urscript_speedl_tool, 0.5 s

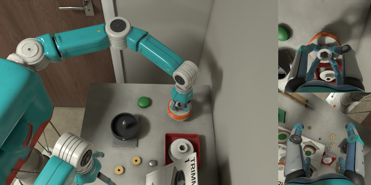R -170 800 223, 0 100 0, 36 0 93, 126, tips 0 -73 123, 72 0 123, 0 72 123, -72 0 123. L 131 968 561, 0 100 1, 79 -1 61, 31, tips 0 23 121, 23 0 121, 0 -22 122, -22 0 122. Camera 1830, -3 84 54, 100 4 0

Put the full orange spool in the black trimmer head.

speedl(in_tool([0.000, 0.000, 0.000, 0.00, 0.00, 0.00]), a=5) # right
rq_move(0) # right
set_thumb([0.000, 0.000, 0.000]) # right
set_index([0.000, 0.000, 0.000]) # right
set_middle([0.000, 0.000, 0.000]) # right
set_ring([0.000, 0.000, 0.000]) # right
speedl(in_tool([0.053, -0.168, -0.133, 0.00, 0.00, 0.24]), a=5) # left
rq_move(221) # left
set_thumb([0.000, 0.000, 0.000]) # left
set_index([0.000, 0.000, 0.000]) # left
set_middle([0.000, 0.000, 0.000]) # left
set_ring([0.000, 0.000, 0.000]) # left
